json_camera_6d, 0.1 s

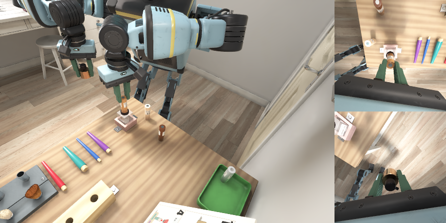R -319 -150 648, -10 69 72, -97 10 -23, 37. L -149 -49 565, -10 69 72, -77 40 -49, 20. Base. Camera 520, 10 -70 -71
{"right": {"position": [-0.319, -0.150, 0.648], "rotation": [0.237, 0.717, -0.655, -0.966, 0.105, -0.235], "gripper": 0.037}, "left": {"position": [-0.149, -0.049, 0.565], "rotation": [0.625, 0.603, -0.496, -0.775, 0.401, -0.489], "gripper": 0.020}, "base": [0.000, 0.000, 0.000]}

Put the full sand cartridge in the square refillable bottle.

{"right": {"position": [-0.319, -0.150, 0.648], "rotation": [0.237, 0.718, -0.655, -0.966, 0.105, -0.235], "gripper": 0.028}, "left": {"position": [-0.152, -0.030, 0.584], "rotation": [0.626, 0.602, -0.496, -0.774, 0.400, -0.491], "gripper": 0.010}, "base": [0.000, 0.000, 0.000]}
